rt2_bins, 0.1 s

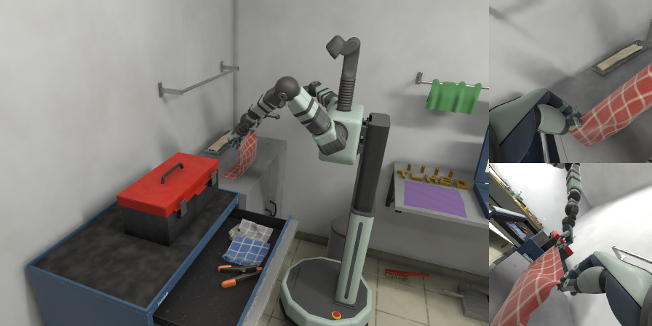R 517 -126 1097, 12 56 -82, 17 80 57, 0, tips 9 33 106, 17 40 105, 3 43 106, -11 38 102. L 521 103 1098, -10 -42 -90, -100 2 10, 0, tips 13 -34 105, 18 -42 106, 3 -39 106, -11 -38 102. Base. Camera -22 1515 1734, 30 -85 -44, -94 -35 2

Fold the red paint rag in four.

0 123 128 124 128 128 128 255 128 128 128 128 128 128 128 128 128 128 128 128 123 128 124 128 130 127 255 128 128 128 128 128 128 128 128 128 128 128 128 128 128 128
